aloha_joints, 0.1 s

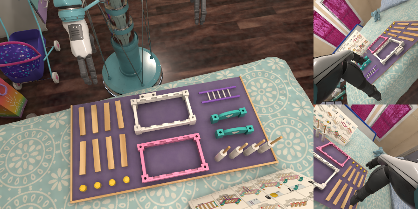R joints 68 14 -68 86 31 -85 62, 562 -36 363, 0 0 -100, 100 0 0, 96, tips 15 -12 123, 21 106 124, 4 106 125. L joints -15 43 13 143 34 -84 26, 336 328 333, 0 0 -100, -100 0 0, 96, tips 15 12 123, 21 -106 124, 4 -106 125. Torso joints 415. Base. Camera 978 132 876, -45 2 -89, 11 99 -3
[-0.265, 0.743, 0.230, 2.494, 0.599, -1.473, 0.456, 1.00, 0.015, 0.012, 0.123, 0.021, -0.106, 0.124, 0.004, -0.106, 0.125, 1.179, 0.241, -1.183, 1.498, 0.533, -1.486, 1.081, 1.00, 0.015, -0.012, 0.123, 0.021, 0.106, 0.124, 0.004, 0.106, 0.125, 0.415, 0.000, 0.000, 0.000]

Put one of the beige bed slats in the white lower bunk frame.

[-0.266, 0.743, 0.231, 2.495, 0.600, -1.473, 0.456, 1.00, 0.015, 0.012, 0.123, 0.021, -0.106, 0.124, 0.004, -0.106, 0.125, 1.180, 0.242, -1.183, 1.501, 0.532, -1.488, 1.082, 1.00, 0.015, -0.012, 0.123, 0.021, 0.106, 0.124, 0.004, 0.106, 0.125, 0.415, 0.024, 0.049, 0.026]
